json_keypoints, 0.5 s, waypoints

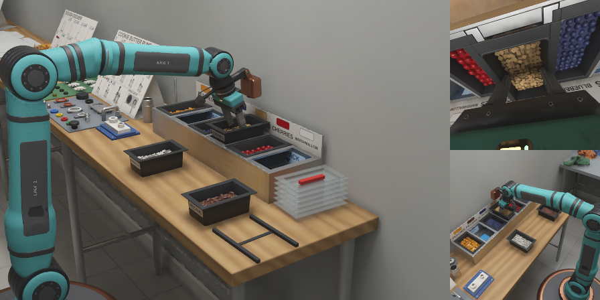R 406 575 128, 17 29 -94, -86 51 0, 63. Camera 1153 -1058 782, -40 83 -38, 90 43 -1
{"arm": {"points": [385.6, 540.0, 241.3, 442.0, 553.7, 128.3, 370.6, 596.1, 128.4]}}

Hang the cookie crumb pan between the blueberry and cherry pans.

{"arm": {"points": [384.7, 538.6, 203.0, 444.3, 551.1, 90.4, 367.3, 596.6, 90.2]}}
